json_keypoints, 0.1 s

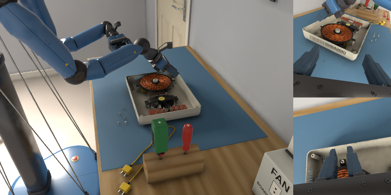R 688 -32 95, 71 -1 -70, -1 -100 0, 23. L 486 179 139, 34 -87 -35, -93 -36 0, 94. Base. Camera 322 -1040 690, 18 80 -57, 97 -24 -3
{"right": {"points": [602.5, -31.9, 179.2, 688.3, -11.0, 95.1, 687.9, -53.9, 95.1]}, "left": {"points": [445.1, 283.4, 180.3, 433.1, 157.9, 138.5, 539.3, 199.3, 138.9]}, "base": [0.0, 0.0, 0.000]}

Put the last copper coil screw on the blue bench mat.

{"right": {"points": [601.9, -31.4, 175.4, 687.5, -10.1, 91.3, 687.4, -53.1, 91.2]}, "left": {"points": [445.2, 283.3, 180.6, 433.1, 157.8, 138.7, 539.3, 199.2, 139.2]}}
